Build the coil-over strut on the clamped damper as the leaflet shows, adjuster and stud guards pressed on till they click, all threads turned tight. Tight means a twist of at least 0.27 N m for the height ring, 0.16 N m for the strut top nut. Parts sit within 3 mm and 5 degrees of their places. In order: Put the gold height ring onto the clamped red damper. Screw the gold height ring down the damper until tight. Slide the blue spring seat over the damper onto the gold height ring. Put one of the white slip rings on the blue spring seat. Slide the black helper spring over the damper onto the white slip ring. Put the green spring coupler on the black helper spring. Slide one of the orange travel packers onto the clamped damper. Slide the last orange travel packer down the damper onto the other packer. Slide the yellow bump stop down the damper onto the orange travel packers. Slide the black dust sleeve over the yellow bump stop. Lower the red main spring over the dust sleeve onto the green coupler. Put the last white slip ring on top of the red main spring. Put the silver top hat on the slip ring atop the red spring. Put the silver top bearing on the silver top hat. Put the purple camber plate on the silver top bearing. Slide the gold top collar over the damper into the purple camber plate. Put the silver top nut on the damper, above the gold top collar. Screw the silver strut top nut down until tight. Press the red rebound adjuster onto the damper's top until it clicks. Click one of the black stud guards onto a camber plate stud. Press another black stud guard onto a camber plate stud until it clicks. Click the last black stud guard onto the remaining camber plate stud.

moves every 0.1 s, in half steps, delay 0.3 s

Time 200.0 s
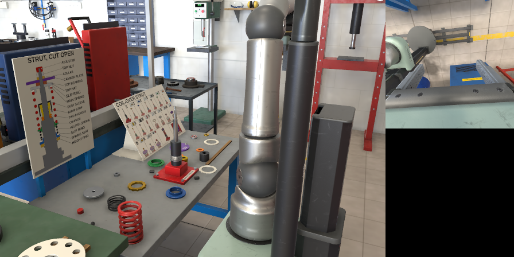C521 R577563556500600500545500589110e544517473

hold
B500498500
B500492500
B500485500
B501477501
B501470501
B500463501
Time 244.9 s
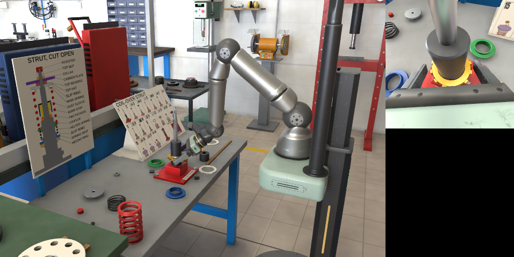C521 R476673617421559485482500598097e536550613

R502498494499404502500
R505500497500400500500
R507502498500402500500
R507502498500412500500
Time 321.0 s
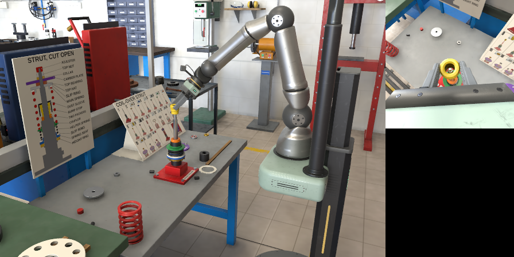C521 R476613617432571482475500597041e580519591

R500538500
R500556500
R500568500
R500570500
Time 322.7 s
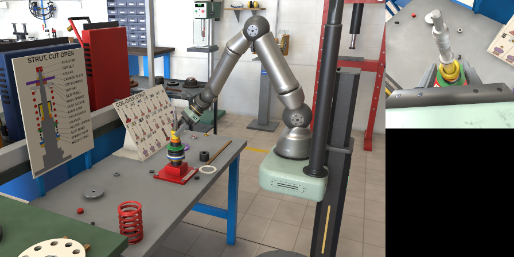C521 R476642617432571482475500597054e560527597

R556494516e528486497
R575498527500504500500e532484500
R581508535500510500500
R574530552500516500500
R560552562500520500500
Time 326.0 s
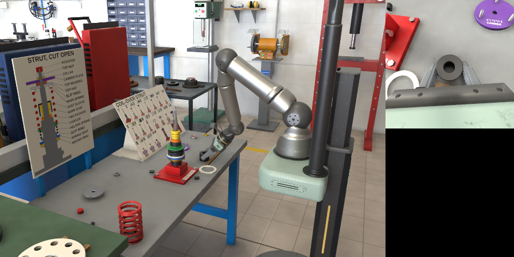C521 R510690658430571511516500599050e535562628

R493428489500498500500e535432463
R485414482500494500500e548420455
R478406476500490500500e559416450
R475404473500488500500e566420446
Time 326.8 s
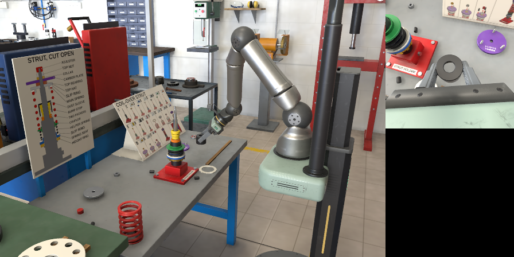C521 R504659651430571506507499600050e554534612

R473404468499488502500
R473406468499488502500
R472406470500488500500
R473406468500488500500
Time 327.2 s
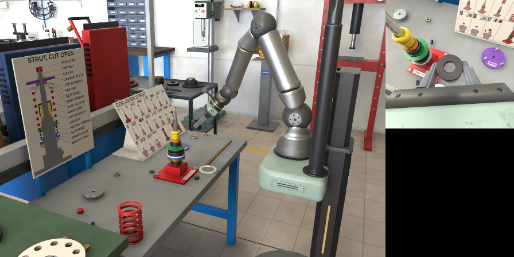C521 R498637644429571499498500600050e572523601

R475406468500490500500
R473406468500488500500
R468408462500486500500
R462418454500486500500
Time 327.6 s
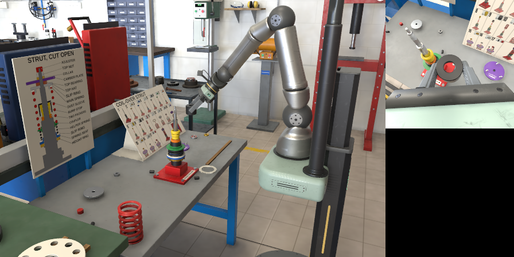C521 R492616637430571493490500599050e586518593

R453440445498486499500
R448464439498486499500
R453488445499490502500
R466500457
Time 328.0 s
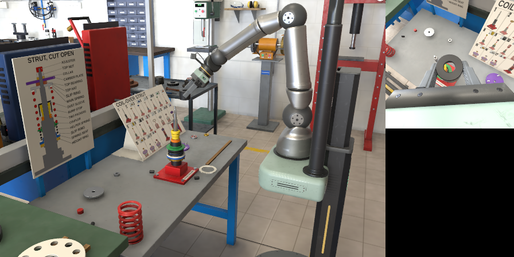C521 R486599629431571487480499598050e592517590

R480504477
hold
hold
hold
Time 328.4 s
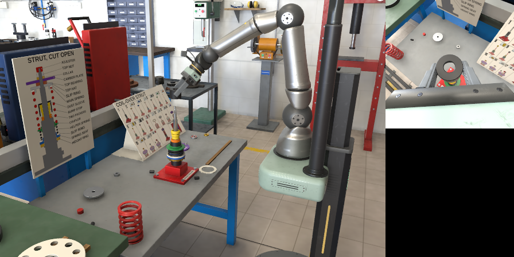C521 R477597618432571482475500597050e589517589

R500526500
R500556500
R497580501
R499592502
R500594500
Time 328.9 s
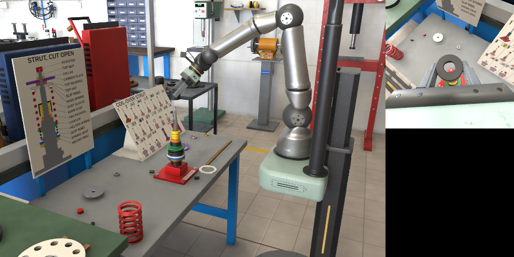C521 R476601617431570482475500597050e586518590

R502584501
R502564501
R500546500
R501534498
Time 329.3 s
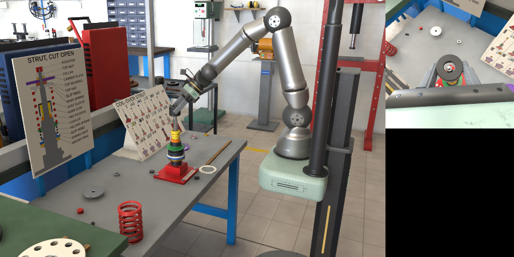C521 R476618617431570482475500597050e577520593

R502528501
R500524500e479508499
R498528499
R500534500
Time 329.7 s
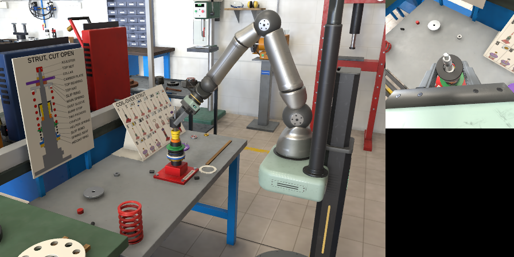C521 R476631617431570482475500597050e569523596

R500540500
R500540500
R500532500
R500516500
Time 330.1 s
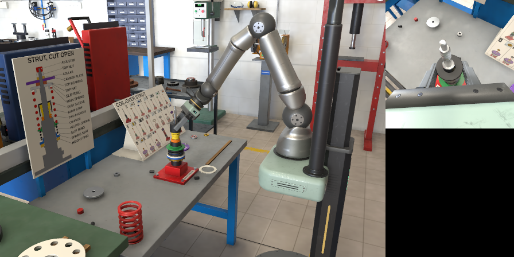C521 R476638618431570482475500597050e562526597

hold
R500502500
hold
R500502500500500500513
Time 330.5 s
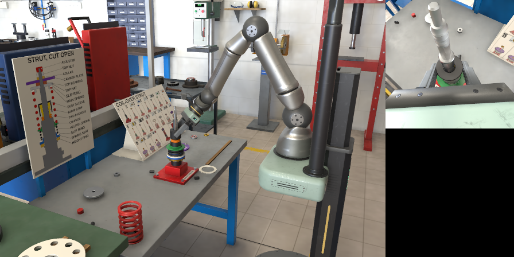C521 R476643617431570482475500597050e559528598

hold
hold
hold
R504498501
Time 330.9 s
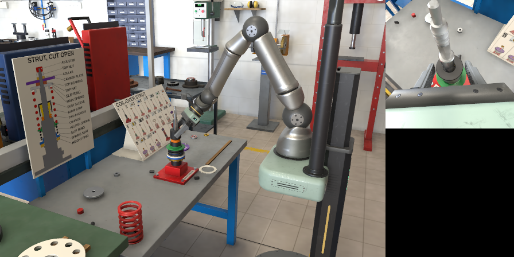C521 R476643617431570482475500597063e559528598

R527494507
R555492512
R577490504500502500500
R580492486
R559498448500498500500
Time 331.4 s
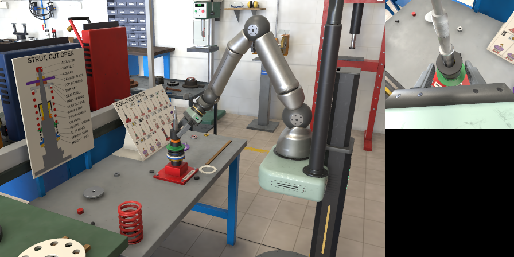C521 R482642619431570482475500597063e563526598

R528506414501492498500
R501510399501486498500
R482512400500484500500
R469514401498486499500
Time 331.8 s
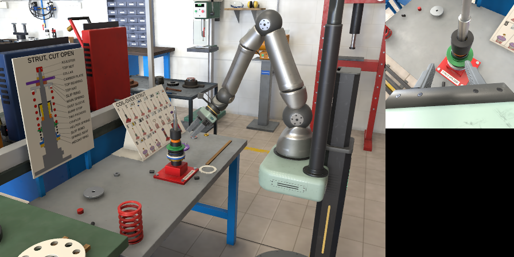C521 R495642611431570482474500597063e571522596

R462514403498486499535
R459512407500488500500
R455512407500488500500e465514465
R452512409500490500500
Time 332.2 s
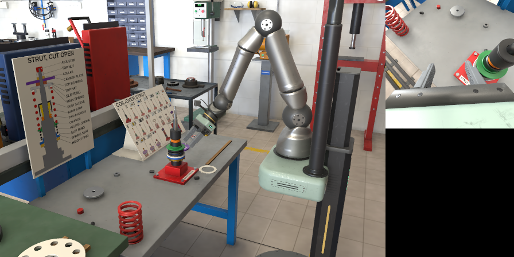C521 R489645586434571473463500593063e567523589

R452512410500492500500
R452512410500492500500
R452514410500494500500
R451514412499496502500
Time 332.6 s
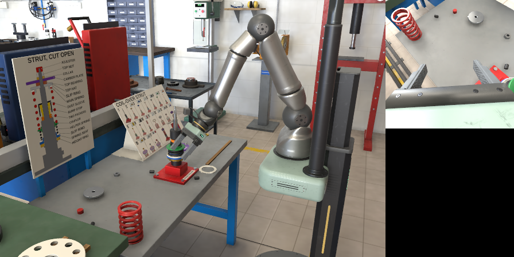C521 R479648566437571469456500590098e559527581

R451512412499496502500
R451512412
R451512412500498500500e471528448
R452512410
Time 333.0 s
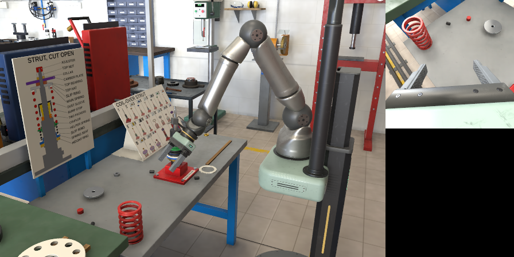C521 R468651546438571466452500588098e551532573

R451512412
R453514413
R453514413500502500500
R452512415
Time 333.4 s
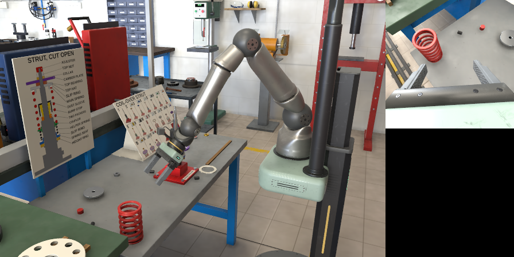C521 R457654525438571465451500587098e545539562

R455510420500502500500
R462510431
R471508446499502502500
R484504472
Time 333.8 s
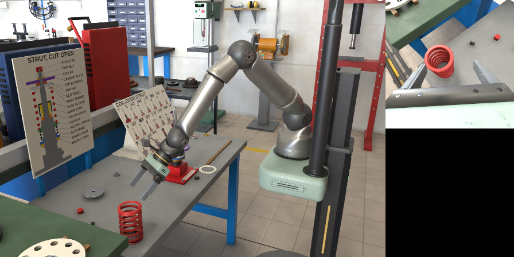C521 R448656509438571466452500588098e540546553

hold
hold
hold
R502526501
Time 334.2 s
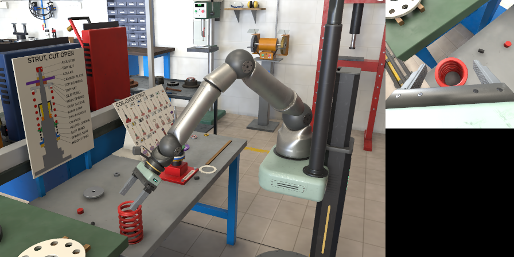C521 R443658499438571467453500588098e538553546

R504550501
R504550501
R502534501
R502522501
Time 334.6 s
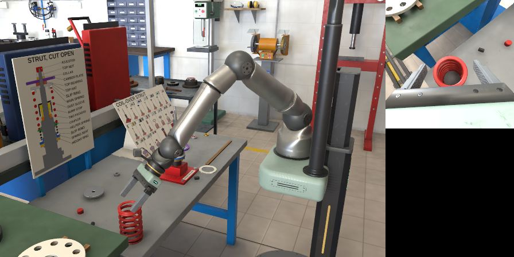C521 R443663499438571467453500588098e537556543

R500510500
hold
R500502500
R500502500500502500460
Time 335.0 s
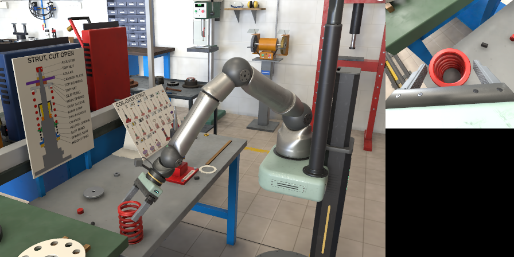C521 R443668499437570467453500588098e535559541

R500500500500502500460
R500500500500500500460
R500500500500498500490
R500486500500500500490
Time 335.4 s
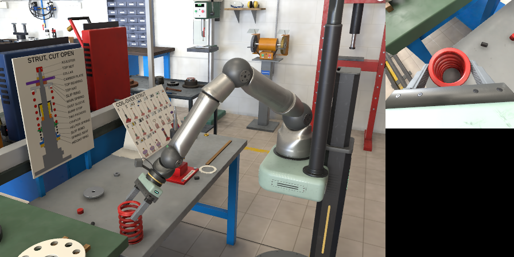C521 R443669499437570467454500589080e536559541

R501460503500500500490
R503430516500502500500
R511410544499506502500
R517410563499510502500
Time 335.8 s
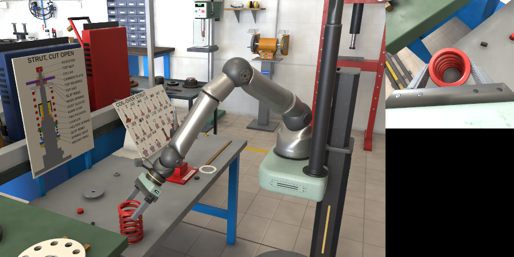C521 R444666499438571467453500588081e536557542

R521416572499512502500
R520422580499512502500
R523424583499512502500
R523424583499514502500
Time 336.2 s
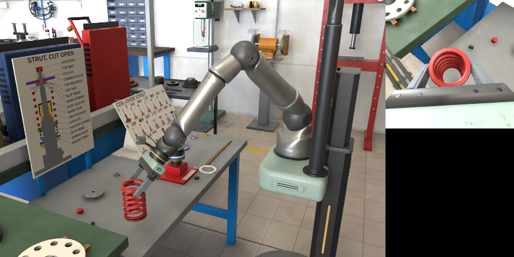C521 R447648512436571472460500591081e545543552

R521424583499514502500
R521422583499514502500
R523422583499514502500
R524422581499516502500
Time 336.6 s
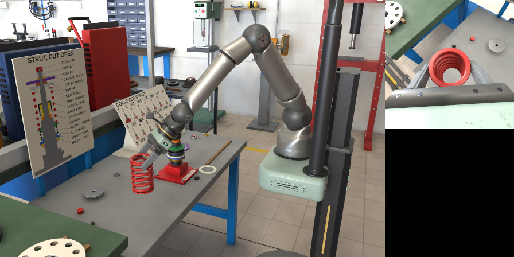C521 R451634528434571478468500595081e553533560

R523424585499516502500
R523424585499516502500
R523422585499518502500
R522422581499518502500
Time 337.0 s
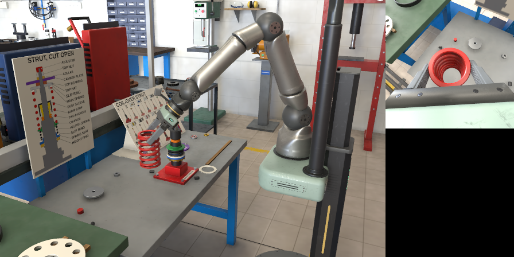C521 R457616549431571486480500598081e570522574

R521422583499518502500
R523422585499518502500
R523422583499518502500
R523424583501518503500
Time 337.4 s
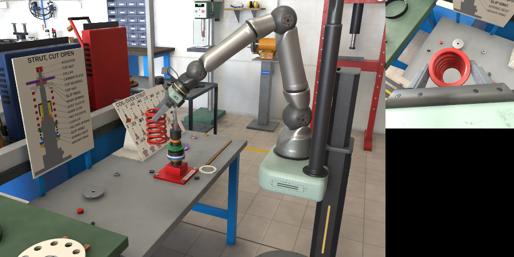C521 R462600567430572496494500600081e584518581

R523424585501520503500
R525428590499522502500
R528438595499522504500
R528456600501522504500
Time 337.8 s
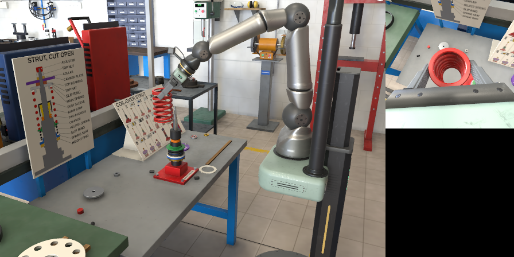C521 R467587584430572505506499600081e593516583

R528474600499520502500
R524488588500512500500
R521498572
R515500545
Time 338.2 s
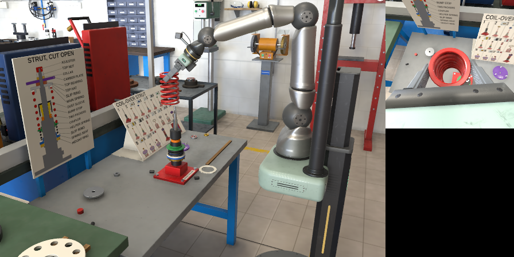C521 R474575608432571517524500597081e602516585

R507498517
R501496503499502502500
hold
hold
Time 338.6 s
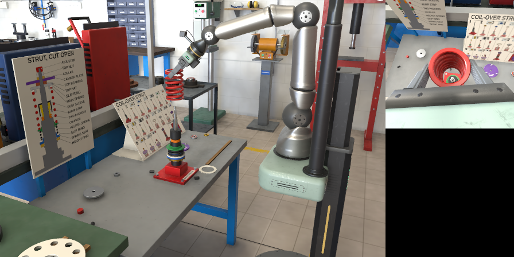C521 R477576618432571518526500597081e602516585

R503518499
R503544499
R500564500
R502576501
